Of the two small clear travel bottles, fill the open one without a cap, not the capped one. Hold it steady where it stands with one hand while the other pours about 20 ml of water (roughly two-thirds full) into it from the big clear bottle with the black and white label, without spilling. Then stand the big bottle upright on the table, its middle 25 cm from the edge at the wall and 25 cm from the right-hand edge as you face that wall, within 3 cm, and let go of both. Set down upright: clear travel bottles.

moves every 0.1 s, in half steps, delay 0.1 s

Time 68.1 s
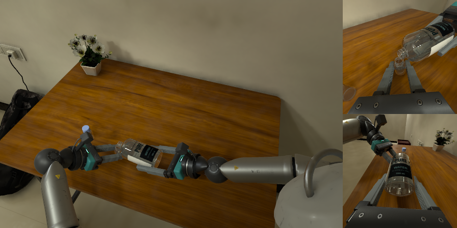C548 R482670353414535537539500592067e593623309 L465677365567553552561500421031e458659276

hold
hold
hold
hold
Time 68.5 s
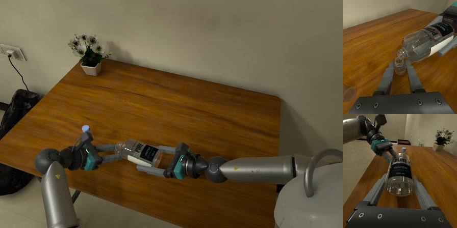C548 R482670353414534537539500592067e593623309 L465677365567553552561500421031e458659276

hold
hold
hold
hold
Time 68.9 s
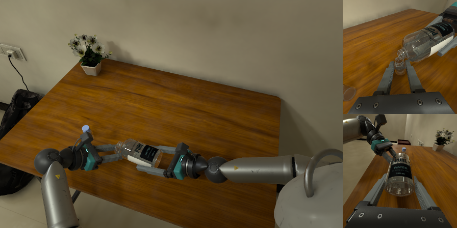C548 R482670353414534537539500592067e593623309 L465677365567553552561500421031e458659276

hold
hold
hold
hold
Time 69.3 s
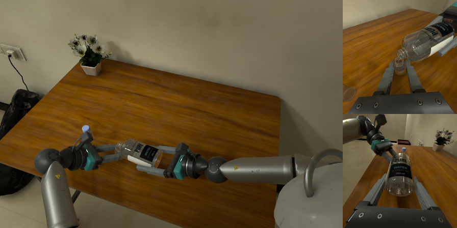C548 R482670353414534537539500592067e593623309 L465677365567553552561500421031e458659276

Re504504502
hold
hold
hold
